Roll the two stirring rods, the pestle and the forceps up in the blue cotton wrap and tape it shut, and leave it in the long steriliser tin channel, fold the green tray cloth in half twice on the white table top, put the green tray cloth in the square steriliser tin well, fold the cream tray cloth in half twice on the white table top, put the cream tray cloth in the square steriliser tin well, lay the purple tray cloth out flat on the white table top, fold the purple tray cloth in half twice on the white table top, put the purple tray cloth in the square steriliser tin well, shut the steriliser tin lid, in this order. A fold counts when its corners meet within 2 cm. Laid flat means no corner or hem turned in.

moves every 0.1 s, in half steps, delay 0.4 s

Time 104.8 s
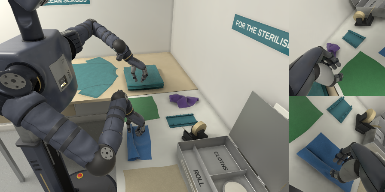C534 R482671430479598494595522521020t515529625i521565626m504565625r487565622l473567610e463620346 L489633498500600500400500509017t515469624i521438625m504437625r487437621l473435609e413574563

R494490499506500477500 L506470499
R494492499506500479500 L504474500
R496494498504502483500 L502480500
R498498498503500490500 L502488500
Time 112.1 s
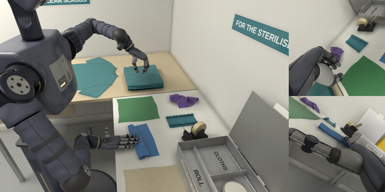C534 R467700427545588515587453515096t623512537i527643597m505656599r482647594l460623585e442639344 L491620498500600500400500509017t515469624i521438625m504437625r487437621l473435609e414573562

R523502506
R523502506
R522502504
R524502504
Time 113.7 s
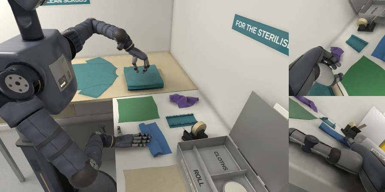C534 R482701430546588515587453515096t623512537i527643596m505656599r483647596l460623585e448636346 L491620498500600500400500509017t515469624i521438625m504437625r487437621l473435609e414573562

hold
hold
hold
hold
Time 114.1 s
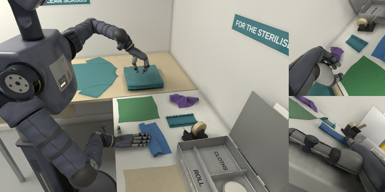C534 R482701430546588515587453515096t623512537i527643596m505656599r483647596l460623585e448636346 L491620498500600500400500509017t515469624i521438625m504437625r487437621l473435609e414573562

hold
hold
hold
hold
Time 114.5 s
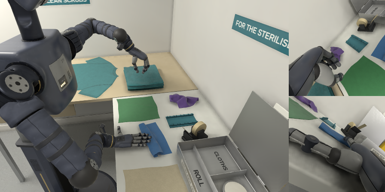C534 R482701430546588515587453515096t623512537i527643596m505656599r483647596l460623585e448636346 L491620498500600500400500509017t515469624i521438625m504437625r487437621l473435609e414573562

hold
hold
hold
hold
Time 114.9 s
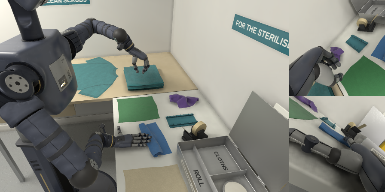C534 R482701430546588515587453515096t623512537i527643596m505656599r483647596l460623585e448636346 L491620498500600500400500509017t515469624i521438625m504437625r487437621l473435609e414573562

hold
hold
hold
hold
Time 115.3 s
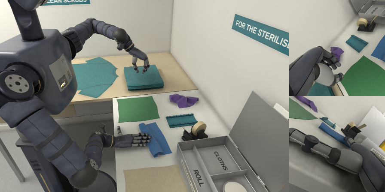C534 R482701430546588515587453515096t623512537i527643596m505656599r483647596l460623585e448636346 L491620498500600500400500509017t515469624i521438625m504437625r487437621l473435609e414573562

hold
hold
hold
hold
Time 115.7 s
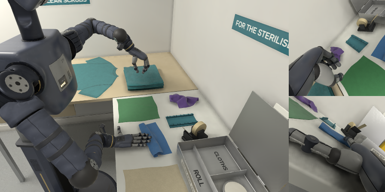C534 R482701430546588515587453515096t623512537i527643596m505656599r483647596l460623585e448636346 L491620498500600500400500509017t515469624i521438625m504437625r487437621l473435609e414573562

hold
hold
hold
hold
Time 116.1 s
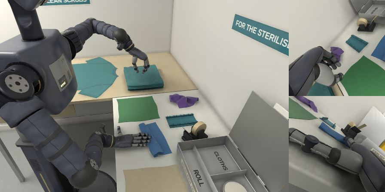C534 R482701430546588515587453515096t623512537i527643596m505656599r483647596l460623585e448636346 L491620498500600500400500509017t515469624i521438625m504437625r487437621l473435609e414573562

hold
hold
hold
hold
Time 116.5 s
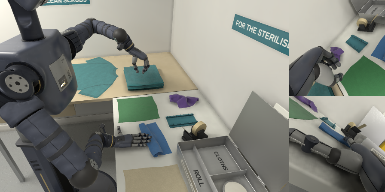C534 R482701430546588515587453515096t623512537i527643596m505656599r483647596l460623585e448636346 L491620498500600500400500509017t515469624i521438625m504437625r487437621l473435609e414573562

hold
hold
hold
hold
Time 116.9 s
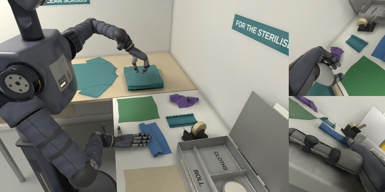C534 R482701430545588515587453515096t623512537i527643596m505656599r483647596l460623585e448636346 L491620498500600500400500509017t515469624i521438625m504437625r487437621l473435609e414573562

hold
hold
hold
hold
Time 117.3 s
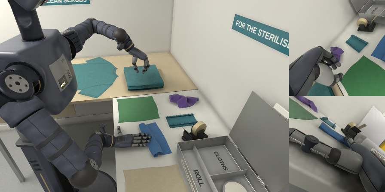C534 R482701430545588515587453515096t623512537i527643596m505656599r483647596l460623585e448636346 L491620498500600500400500509017t515469624i521438625m504437625r487437621l473435609e414573562

hold
hold
hold
hold
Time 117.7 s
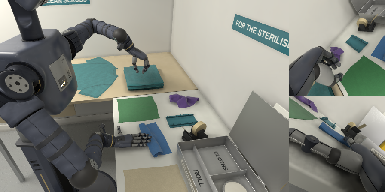C534 R482701430545588515587453515096t623512537i527643596m505656599r483647596l460623585e448636346 L491620498500600500400500509017t515469624i521438625m504437625r487437621l473435609e414573562

hold
hold
hold
hold
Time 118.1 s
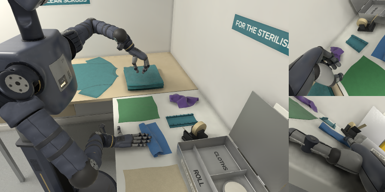C534 R482701430545588515587453515096t623512537i527643596m505656599r483647596l460623585e448636346 L491620498500600500400500509017t515469624i521438625m504437625r487437621l473435609e414573562

hold
hold
hold
hold
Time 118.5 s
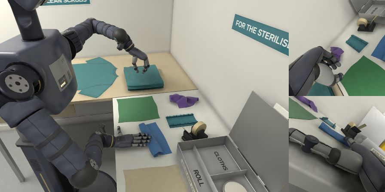C534 R482701430545588515587453515096t623512537i527643596m505656599r483647596l460623585e448636346 L491620498500600500400500509017t515469624i521438625m504437625r487437621l473435609e414573562

hold
hold
hold
hold
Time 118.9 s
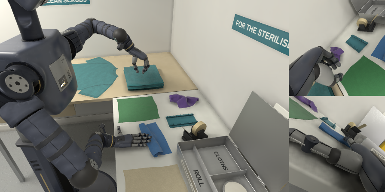C534 R482701430545588515587453515096t623512537i527643596m505656599r483647596l460623585e448636346 L491620498500600500400500509017t515469624i521438625m504437625r487437621l473435609e414573562

hold
hold
hold
hold
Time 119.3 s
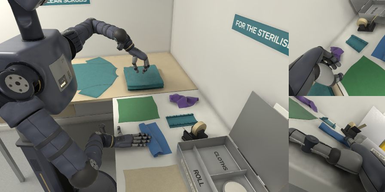C534 R482701430545588515587453515096t623512537i527643596m505656599r483647596l460623585e448636346 L491620498500600500400500509017t515469624i521438625m504437625r487437621l473435609e414573562

hold
hold
hold
hold
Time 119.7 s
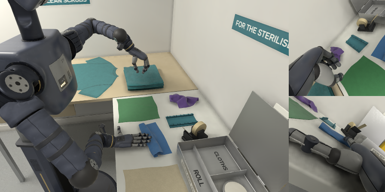C534 R482701430545588515587453515096t623512537i527643596m505656599r483647596l460623585e448636346 L491620498500600500400500509017t515469624i521438625m504437625r487437621l473435609e414573562

Rr499502498
hold
hold
Rr500499500
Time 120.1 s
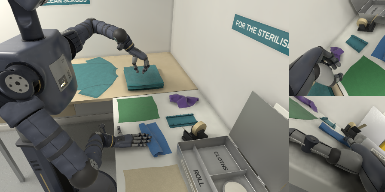C534 R482701430545588515587453515096t623512537i527643596m505656599r483647596l460623585e448636346 L491620498500600500400500509017t515469624i521438625m504437625r487437621l473435609e414573562

Rr500499501
Rr500498503
Rr500498503
hold
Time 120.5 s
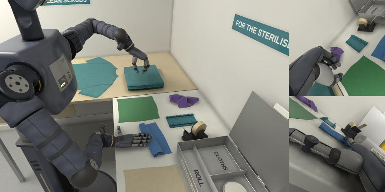C534 R482701430545588515587453515096t623512537i527643596m505656599r482648594l460623585e448636346 L491620498500600500400500509017t515469624i521438625m504437625r487437621l473435609e414573562

Rr500500499
Rr500499501
Rr500498502
hold
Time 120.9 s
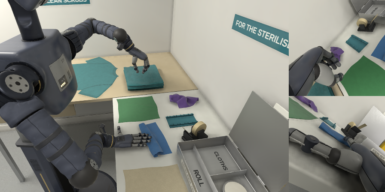C534 R482701430545588515587453515096t623512537i527643596m505656599r482647595l460623585e448636346 L491620498500600500400500509017t515469624i521438625m504437625r487437621l473435609e414573562

hold
hold
hold
hold
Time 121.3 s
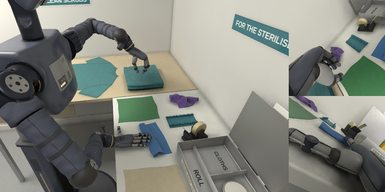C534 R482701430545588515587453515096t623512537i527643596m505656599r482647595l460623585e448636346 L491620498500600500400500509017t515469624i521438625m504437625r487437621l473435609e414573562

hold
hold
hold
hold
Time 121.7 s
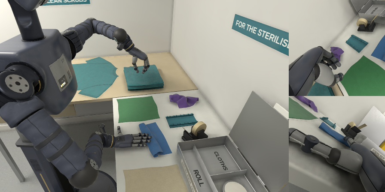C534 R482701430545588515587453515096t623512537i527643596m505656599r482647595l460623585e448636346 L491620498500600500400500509017t515469624i521438625m504437625r487437621l473435609e414573562

hold
hold
hold
hold
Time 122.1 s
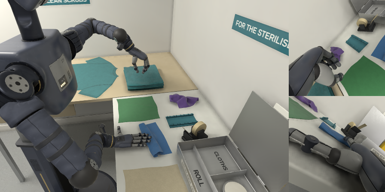C534 R482701430545588515587453515096t623512537i527643596m505656599r482647595l460623585e448636346 L491620498500600500400500509017t515469624i521438625m504437625r487437621l473435609e414573562

hold
hold
hold
hold
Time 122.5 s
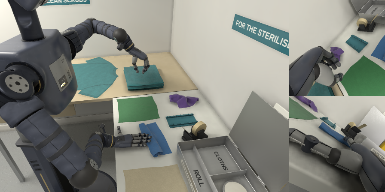C534 R482701430545588515587453515096t623512537i527643596m505656599r482647595l460623585e448636346 L491620498500600500400500509017t515469624i521438625m504437625r487437621l473435609e414573562

hold
hold
hold
hold
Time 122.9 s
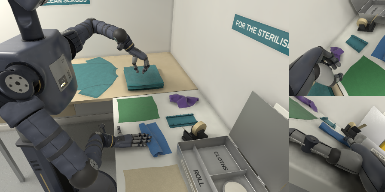C534 R482701430545588515587453515096t623512537i527643596m505656599r482647595l460623585e448636346 L491620498500600500400500509017t515469624i521438625m504437625r487437621l473435609e414573562

hold
hold
hold
hold
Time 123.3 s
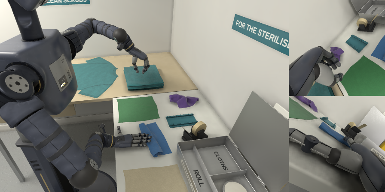C534 R482701430545588515587453515096t623512537i527643596m505656599r482647595l460623585e448636346 L491620498500600500400500509017t515469624i521438625m504437625r487437621l473435609e414573562

hold
hold
hold
hold
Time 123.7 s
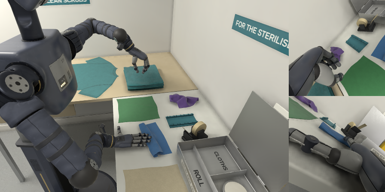C534 R482701430545588515587453515096t623512537i527643596m505656599r482647595l460623585e448636346 L491620498500600500400500509017t515469624i521438625m504437625r487437621l473435609e414573562

hold
hold
hold
hold
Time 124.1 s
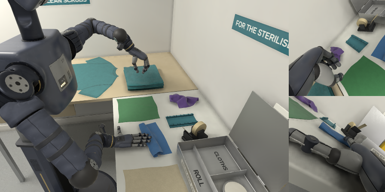C534 R482701430545588515587453515096t623512537i527643596m505656599r482647595l460623585e448636346 L491620498500600500400500509017t515469624i521438625m504437625r487437621l473435609e414573562

R502492498498498504500
R502484496499496508500
R502478496499494508500
R499476494497492508500
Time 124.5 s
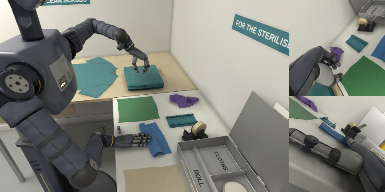C534 R482701430545588515587453515096t623512537i527643596m505656599r482647595l460623585e448636346 L491620498500600500400500509017t515469624i521438625m504437625r487437621l473435609e414573562

R500474496497492508500
R502476496495494511500
R508478497493494513500
R514480497491492515500e531466491
